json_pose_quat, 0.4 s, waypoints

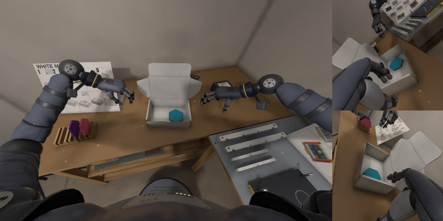R 490 -234 157, 7 19 -98, 35 92 21, 96, tips 15 -12 123, 24 106 124, 6 107 125, -10 41 66, -22 39 60. L 486 201 190, 3 -21 -98, -11 97 -21, 36, tips 15 -21 124, 24 -72 125, 6 -72 125, -10 -40 66, -21 -39 60. Base. Head 1 52. Camera 126 1 585, 62 1 -79, 1 -100 0
{"right": {"position": [0.490, -0.234, 0.157], "rotation": [0.019, 0.179, 0.978, 0.102], "gripper": 0.096, "thumb": [0.015, -0.012, 0.123], "index": [0.024, 0.106, 0.124], "middle": [0.006, 0.107, 0.125], "ring": [-0.010, 0.041, 0.066], "little": [-0.022, 0.039, 0.060]}, "left": {"position": [0.486, 0.201, 0.190], "rotation": [0.007, -0.058, 0.993, -0.106], "gripper": 0.036, "thumb": [0.015, -0.021, 0.124], "index": [0.024, -0.072, 0.125], "middle": [0.006, -0.072, 0.125], "ring": [-0.010, -0.040, 0.066], "little": [-0.021, -0.039, 0.060]}, "base": [0.000, 0.000, 0.000], "head": [0.010, 0.906]}

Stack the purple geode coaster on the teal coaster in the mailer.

{"right": {"position": [0.489, -0.234, 0.157], "rotation": [0.019, 0.179, 0.978, 0.101], "index": [0.024, 0.106, 0.125], "middle": [0.006, 0.106, 0.126], "little": [-0.021, 0.039, 0.061]}, "left": {"position": [0.445, 0.349, 0.178], "rotation": [0.009, -0.108, 0.990, -0.087]}}
